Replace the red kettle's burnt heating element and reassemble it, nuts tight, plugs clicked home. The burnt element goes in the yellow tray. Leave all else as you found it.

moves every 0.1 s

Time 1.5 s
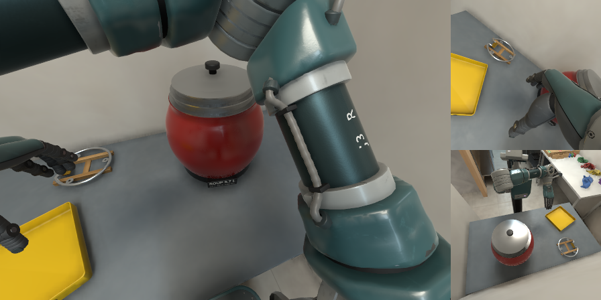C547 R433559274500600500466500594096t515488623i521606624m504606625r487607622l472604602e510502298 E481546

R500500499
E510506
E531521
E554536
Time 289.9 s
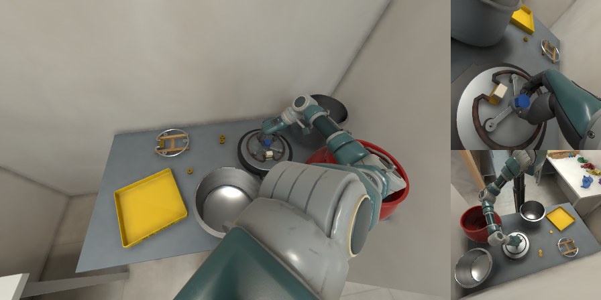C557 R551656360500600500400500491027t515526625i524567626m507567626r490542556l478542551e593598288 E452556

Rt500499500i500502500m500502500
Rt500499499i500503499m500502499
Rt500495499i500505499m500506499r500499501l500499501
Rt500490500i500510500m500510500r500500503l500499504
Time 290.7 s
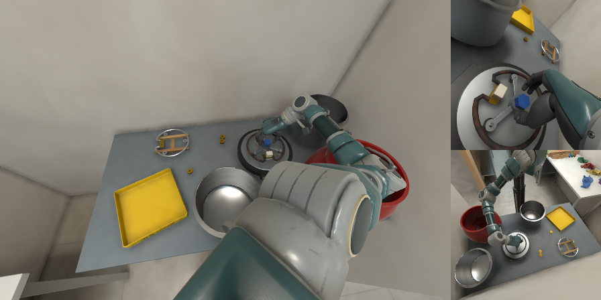C557 R551656360500600500400500491048t515515624i524578625m506578625r490541564l479539558e593598288 E452556

Rr500500502
R500503499
R500507499r500500501
R499510499
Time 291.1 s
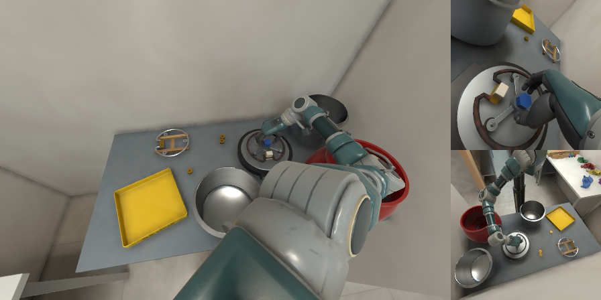C557 R551658360500600500400500491049t516515624i524579625m506578625r490540566l479539559e592599288 E452556

R499509499e498500504
hold
R500501499
hold
Rt499505500i500495500m500495500
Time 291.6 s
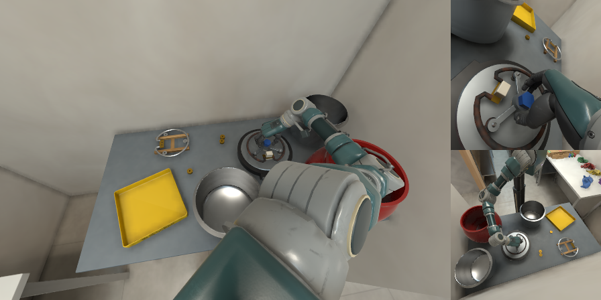C557 R551660360500600500400500491049t515515624i524578625m506578625r490540566l479539559e592599288 E452556

hold
Rt500505500i500495500m500495500
Rt500504500i500495500m500495500
Rt500504500i500496500m500495500
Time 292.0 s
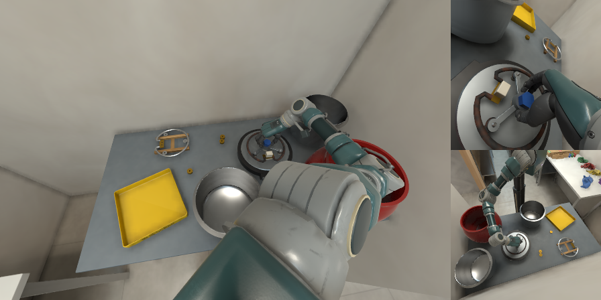C557 R551660360500600500400500491036t515520625i524571625m506571625r490540566l479539559e592599288 E452556

Rt500504500i500495500m500495500
Rt500499500i500495500m500501500
Rt501511498i499496499m500495498r500500499l500500499
Rt502523493i499491497m500490496r500500497l500500498
Rt502525493i499491497m500489496l501500497
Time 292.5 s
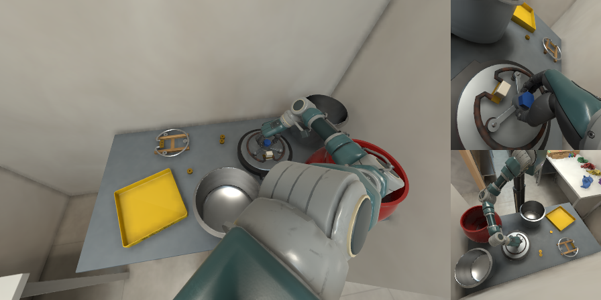C557 R551660360500600500400500491032t515523624i524569625m506570625r490540564l479539558e592599288 E452556

Rt502522494m499490497r500500497
Ri498489498m499489497r500500497l501501497
Rr500500497
Rr500500497l500500498
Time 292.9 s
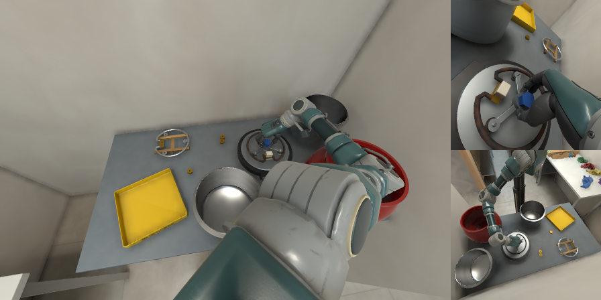C557 R551660360500600500400500491031t515523624i524569625m506569625r490540561l479540555e592599288 E452556

Rt501522494r500500497l500500498
R499495500
R499487500
R499479499r500501498l500501498
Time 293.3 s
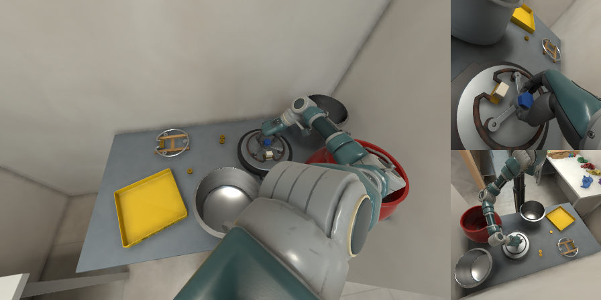C557 R551657360500600500400500491031t515523624i524569626m506569625r490540558l479540553e593598288 E452556

R499475499t502523494i499488497m500488496
R499473499t502526492i499487496m500487495
R499474499t502529491i498486496m500486495r499501499l500501499
R498474499t503531489i498485495m500485494
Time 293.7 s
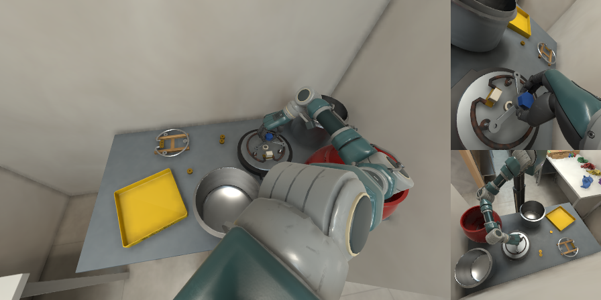C557 R551647360500600500400500491031t514523624i524568625m506569625r490541556l478541551e595596288 E452556

R497475498500499500500t503531490r499502499
R490477497500497500500
R480481495500495500500
R467487493500492500500e498493514
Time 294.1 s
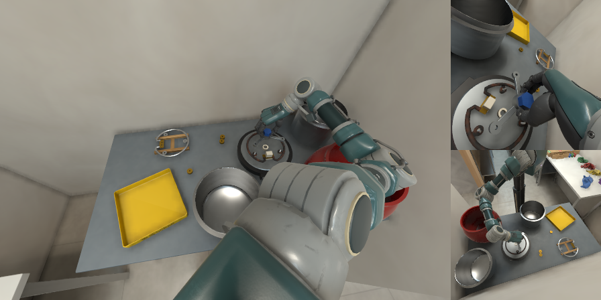C557 R547639359500600500401500487030t514523624i525568625m507569625r490543556l478542551e595593289 E452556

R454493490500488500500
R445498489500486500500
R441499488500486500500
R441499488500485500500
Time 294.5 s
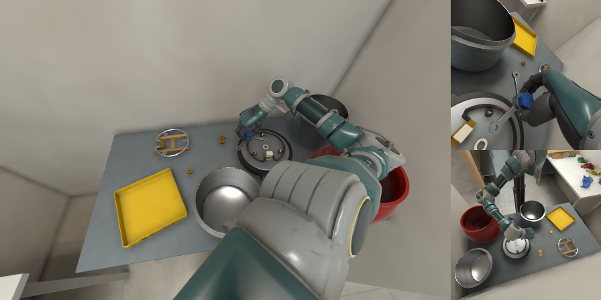C557 R523638355500600500405500467030t514523624i525568625m507569625r490543556l478542551e592591298 E452556

R441498487500485500500
R441499488500485500500
R443500488500486501500
R452506490500488501500t505531489i497486496
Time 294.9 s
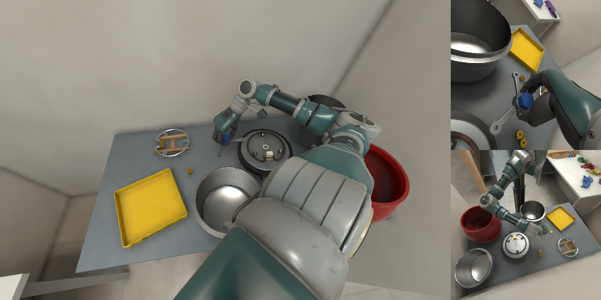C557 R500638350501600500415500448030t514523624i524568625m507569625r490543556l478542551e583586314 E452556

R466515492500492501500
R480525495500495501500
R492530497
R498532498
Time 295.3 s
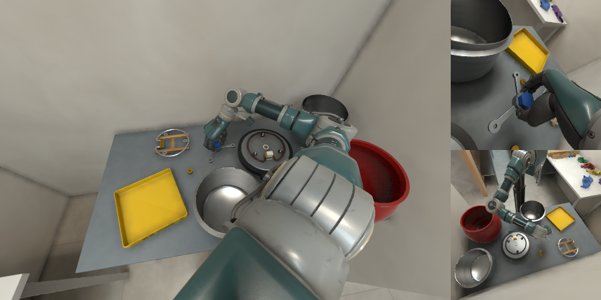C557 R493649349500600500418500443030t515524624i524569625m507569625r490543556l478542551e575592317 E452556

R501533499
R500533499
R500533499
R500531499
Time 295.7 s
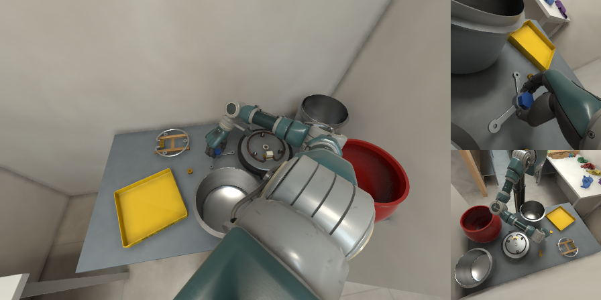C557 R493663349500600499418500443030t515524624i524569625m507569625r490543556l478542551e572599314 E452556

R500527499
R500519498
hold
hold
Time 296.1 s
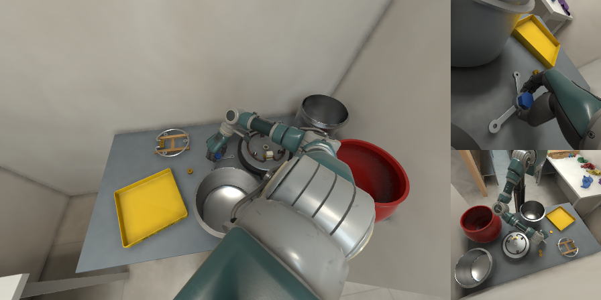C557 R493670348500600500418500443030t515524624i524569625m507569625r490543556l478542551e569603313 E452556

R500498499
hold
R500502499
R500507499
R500512499
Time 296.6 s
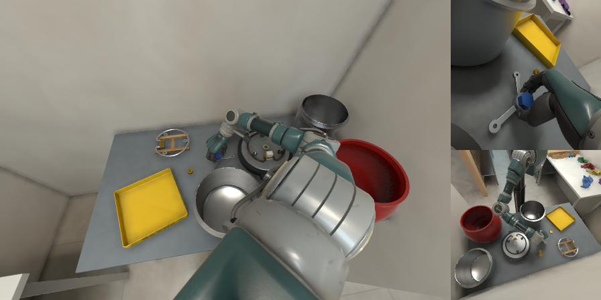C557 R493672349500600500418500443030t515524624i524569625m507569625r490543556l478542551e569604313 E452556

R500514499
R501514499
R501513499
R501510499
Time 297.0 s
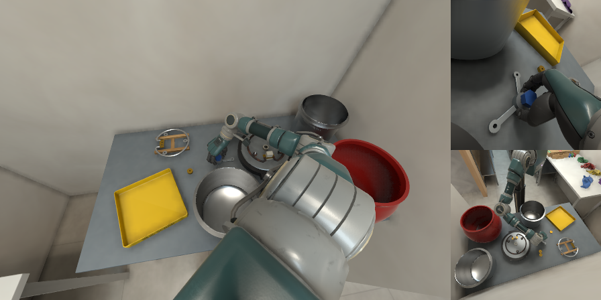C557 R493678349500600500418500443030t515524624i524569625m507569625r490543556l478542551e567607312 E452556

hold
hold
hold
hold
R501502498t501516496i499492498m500492497
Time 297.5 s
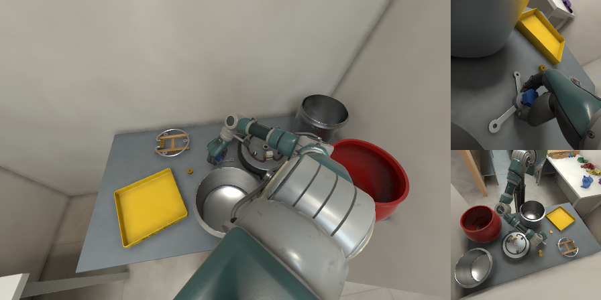C557 R493679349499600500418499443031t515523624i524569625m507569625r490543556l478542551e566607312 E452556

Rt501500500i500499500m500499500
Rt500499500i500501500m500501500
Rt500499500i500502500m500502500
Rt500499500i500503500m500502500
Rt500498500i500504500m500503500
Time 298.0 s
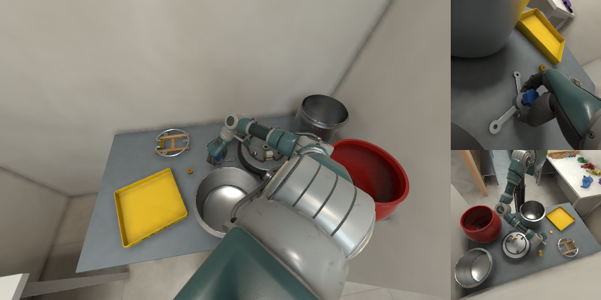C557 R493679349499600500418499443036t516520624i524570625m507572625r490543556l478542551e566607312 E452556

Rt500493499i500510500m500508500r500499504l500499503
Rt500494500i500512501m500507500
Rt500497500i500512501m500504500r500498507l501498506
R500501498l501499503
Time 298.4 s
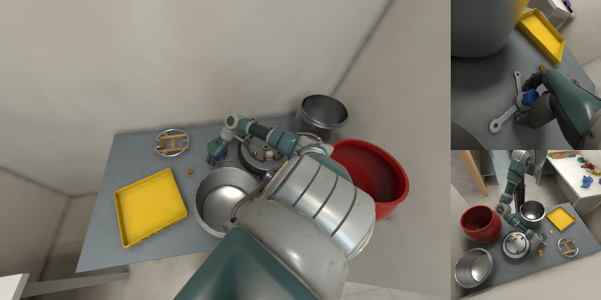C557 R493679349499600500418499443049t515515624i524579625m507579625r490541562l478540555e566607312 E452556

R500496498i500507500r500501503
R500487498i500501500r500500502l500500502
R501476499i500496500r500500502
R501470498i500495500r500499502
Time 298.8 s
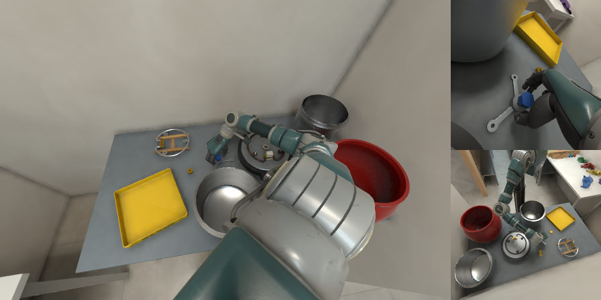C557 R493673349500600500418500443050t515515624i524581625m507579625r490541565l478539558e568605312 E452556

R500466498i500496500l500500502
R500463499
R506462499500506500500t500505500i500495500m500495500l501500501
R517460499500517500500i500495500
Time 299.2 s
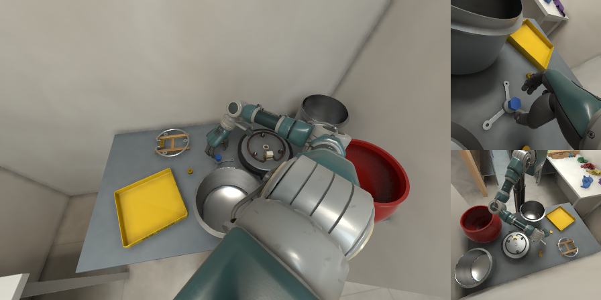C557 R495658349500600500415500448044t515517624i524576625m507576625r490540566l479539559e574598314 E452556

R526463496500526500500i500495500m500495500e542470482
R531471496500531500500i500499500m500499500e540486467
R533480497500534500500t500499500i500499500m500499500e535501455
R538489498500539500500t500503500i500498500m500498500e531509445
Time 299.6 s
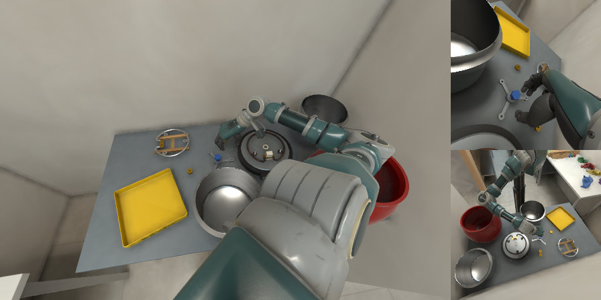C557 R505648348500600500401500484039t515520624i524574625m507573625r490540566l479539559e589591302 E452556

R543495498500544500500t501515497i499491498m499492498r500500498l500500498
R547499497500547500500t500501500i500499500m499500500r500500501l500499500
R548499498500547500500t499497501m500502501r500500501l500500501
R547498498500547499500
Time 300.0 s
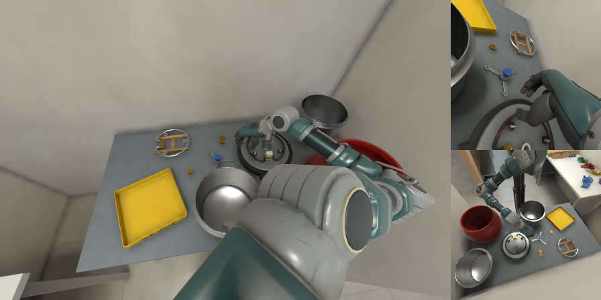C557 R527646348499600500415499553034t515523624i523571625m506572625r490540566l479539559e598596276 E452556

R546497498499547499500
R545496498500547500500i500501500e489523449
R544497498500547500500e482527456
R538504498500541500500e478527467
